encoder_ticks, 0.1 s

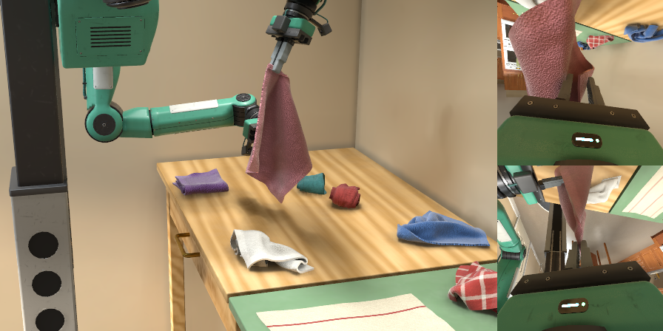R joints 100 15 -110 100 122 -90 53, 437 -38 555, -46 -22 -86, 42 -91 1, 5. L joints -6 -3 -7 101 69 -69 102, 477 -8 349, 27 -93 -25, 96 28 0, 29. Torso joints 884. Base. Camera -76 -1675 846, 25 92 -30, 96 -26 0
3190,2223,801,3183,3436,1022,2652,5,1982,2019,1964,3201,2830,1259,3208,29,884,0,0,2048

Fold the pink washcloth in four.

3190,2224,801,3183,3437,1022,2653,5,1983,2017,1962,3201,2827,1260,3209,29,884,0,0,2048
